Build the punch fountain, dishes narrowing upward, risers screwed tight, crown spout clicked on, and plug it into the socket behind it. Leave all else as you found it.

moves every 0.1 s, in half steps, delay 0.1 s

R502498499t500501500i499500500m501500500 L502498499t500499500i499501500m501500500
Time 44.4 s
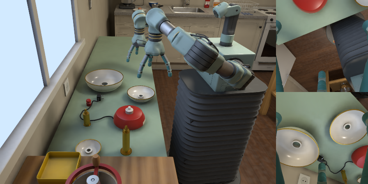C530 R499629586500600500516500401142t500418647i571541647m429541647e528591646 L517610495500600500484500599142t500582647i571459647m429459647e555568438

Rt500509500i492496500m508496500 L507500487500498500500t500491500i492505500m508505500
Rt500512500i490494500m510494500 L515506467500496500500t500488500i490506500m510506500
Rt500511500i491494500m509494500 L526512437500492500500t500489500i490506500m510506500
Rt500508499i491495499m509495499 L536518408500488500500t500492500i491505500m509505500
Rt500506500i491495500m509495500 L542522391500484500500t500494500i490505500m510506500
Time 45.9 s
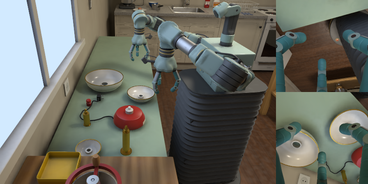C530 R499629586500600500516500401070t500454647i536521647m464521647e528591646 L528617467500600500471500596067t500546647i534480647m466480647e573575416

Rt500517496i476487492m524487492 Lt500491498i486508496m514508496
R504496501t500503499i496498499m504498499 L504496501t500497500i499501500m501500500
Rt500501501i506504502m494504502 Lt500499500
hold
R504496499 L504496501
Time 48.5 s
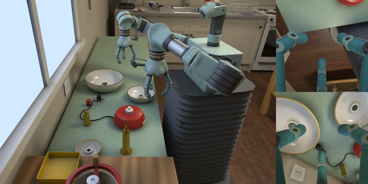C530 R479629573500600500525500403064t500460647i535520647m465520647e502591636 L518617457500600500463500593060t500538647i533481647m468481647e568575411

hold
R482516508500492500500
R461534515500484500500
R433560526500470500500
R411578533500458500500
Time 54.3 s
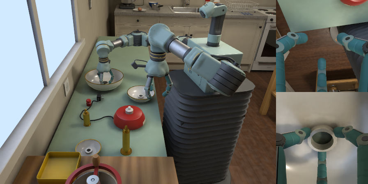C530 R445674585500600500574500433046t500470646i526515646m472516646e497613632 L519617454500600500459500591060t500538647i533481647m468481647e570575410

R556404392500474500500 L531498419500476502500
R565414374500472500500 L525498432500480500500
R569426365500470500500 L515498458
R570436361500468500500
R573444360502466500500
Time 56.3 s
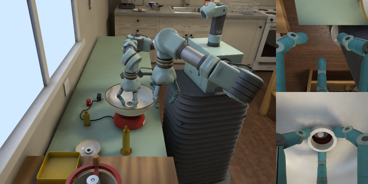C530 R491655491499600502600501502046t500470646i526515646m472516646e494598561 L523617440500600500447500585060t500538647i533481647m468481647e580578404

hold
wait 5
R501496504 L503496505
hold
hold
hold
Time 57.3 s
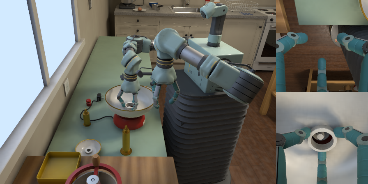C530 R491657491499600501600501502046t500470646i526515646m472516646e493600561 L524617440500600500447500585060t500538647i533481647m468481647e581578404

hold
R501496504
R499500504
R497504503
R498508501
R498508501
R500510502
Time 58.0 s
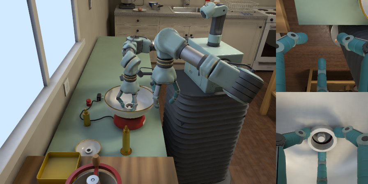C530 R490658491499600501600501502046t500470646i526515646m472516646e493601561 L524617440500600500447500585060t500538647i533481647m468481647e581578404

R501510502
R501510502
R501510502
R501508502
R501510502
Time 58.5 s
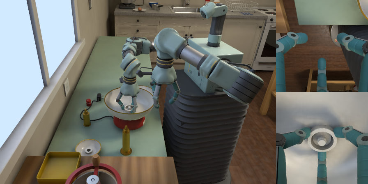C530 R490661491499600501600501502046t500470646i526515646m472516646e493603561 L524617440500600500447500585060t500538647i533481647m468481647e581578404

R501508502
R501510502
R501510502m529482485
R503508505
hold
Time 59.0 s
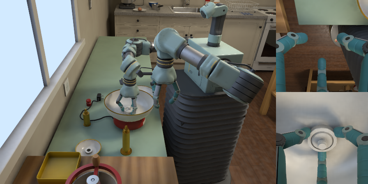C530 R490663491499600501600501502046t500470646i527515646m473516646e493605561 L524617440500600500447500585060t500538647i533481647m468481647e581578404

R501496502
hold
hold
hold
R503496503
hold
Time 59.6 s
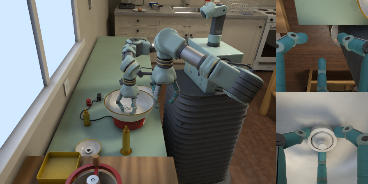C530 R490663491499600501600501502046t500470646i527515646m473516646e493605561 L523617440500600500447500585060t500538647i533481647m468481647e581578404

R503498503t500513495i483491493m516489493
Rt500501500i498499500m502499500
Rt500499500i501501500m499501500
Rt500498500i502501500m498502500
Rt500497500i503502500m497502500
Rt500497500i503502500m497502500
Rt500497500i503502500
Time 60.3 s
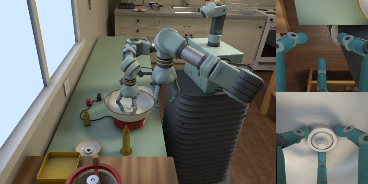C530 R490663491499600501600501502052t500466646i529517646m470517646e493605561 L524617440500600500447500585060t500538647i533481647m468481647e581578404

Rm497502501
Ri502501500
Ri501500500
Rm497502501
Ri499500500
Rm497502500
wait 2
R501472502 L487508501500480500500t500495500i495503500m505503500
R503442505 L471520499500458500500
R502404517500504500500i501500500m500500501 L452532496500426500500t500495500
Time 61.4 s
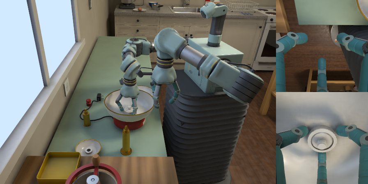C530 R490662491499600501600501502059t500464646i531519646m466520646e493603561 L523617440500600500443500582055t500536647i531482647m469482647e579579405

R503384538500508500500t500499500m501499500 L439540495500404500500t500496499i495503498m505503498
R502386573500512498500 L435544496500388500500t500486496i483510493m517510493
R502402606500512498500m501499500 L435544496498382500500t500495499i494503498m506504498
R501428634499514498500t500499500 L437544496498380500500t500489497i487507495m513508495
R501448649498514500500 L437542496498378501500t500507503i509495504m491495504
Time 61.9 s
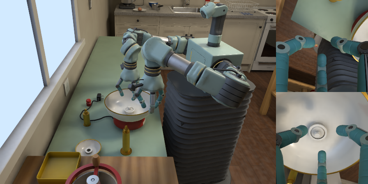C530 R490643500499600502600501497059t500463646i532519646m467519646e492591570 L512625438501600501406500535028t500524644i518490643m482490643e571583406

R502468655500514500500 L437544496500378502500t500506502
R501478657500514500500e498504646 L437544494500378502500
R501486657500516498500e508508648 L436544494500382502500i505497501m495497501
R499490659500516498500e518510649 L436544494500388500500t500501500
R501490659500516498500e529508648 L443538496500408500500
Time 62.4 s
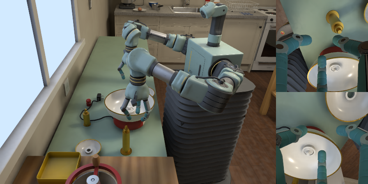C530 R490636534499600500599501486059t500462646i532519646m467519646e492589606 L497635437500600500416500446045t500530646i526485647m474485647e559592410

R501488659500514498500 L455530497500430500500
R502484653500512500500 L473518499498458501500
R502482645500512500500
R503482618
R502482589500506498500
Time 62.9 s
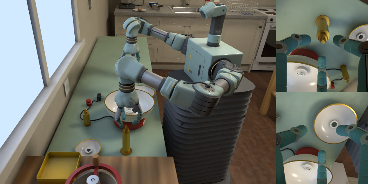C530 R489634564500600500597500477059t500462646i532519646m467519646e501589634 L490641436500600500443500418046t500531646i527485646m473485646e554596412

R501486552
hold
hold
R501498502
hold
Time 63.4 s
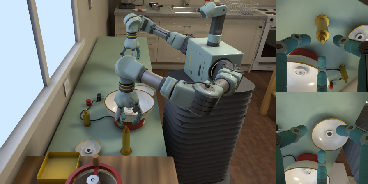C530 R489632573501600500597499475059t500462646i532519646m467519646e505589640 L489641436500600500443500418046t500531646i527485646m473485646e554596412

hold
hold
R502498499
L502498499
R503498497
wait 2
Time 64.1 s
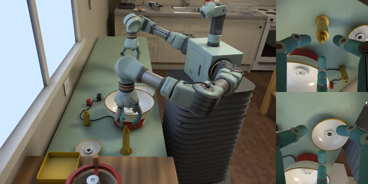C530 R489632573501600500597500475059t500462646i532519646m467519646e505589639 L490641436500600500443500418046t500531646i527485646m473485646e554596412

hold
L502524500502498500500
L502554499
L502586499
L502600499
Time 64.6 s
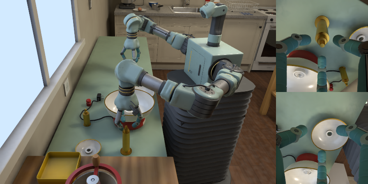C530 R489632573501600500597500475059t500462646i532519646m467519646e505589639 L489647436500600500443500418046t500531646i527485646m473485646e555601411

R502498500 L502590500
L502568500500500500500
L501538502
hold
hold
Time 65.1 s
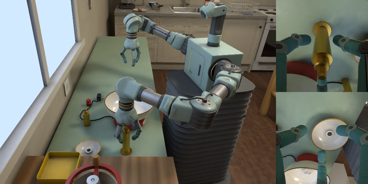C530 R489632573501600500597500475059t500462646i532519646m467519646e505589639 L489661436500600500443500418046t500531646i527485646m473485646e555609410

hold
L502498500
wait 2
Lt500496500i497502500m503502500
Lt500495500i496502500m504502500
Li496502500m504502500
Lt500495500i496502500m504502500
Lt500495500i496502500m504502500
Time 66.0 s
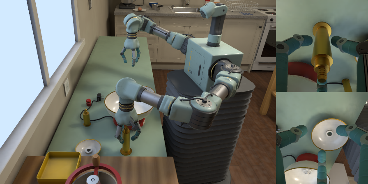C530 R489632573501600500597500475059t500462646i532519646m467519646e505589639 L489661436500600500443500418038t500526646i524486646m476486646e555609410

Li496502500m504502500
Lt500495500i496502500m504502500
Lt500501500i496502500m504503500
Lt500499499i499501499m501501499
Lt500494497i492505496m508505496
